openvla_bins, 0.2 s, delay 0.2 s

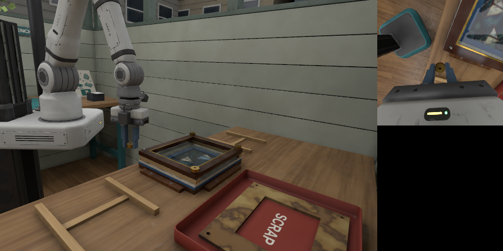R -192 61 712, -5 97 25, 97 11 -22, 25. Base. Camera 351, 5 -96 -26

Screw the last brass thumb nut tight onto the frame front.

135 126 138 131 52 109 0 128 128 128
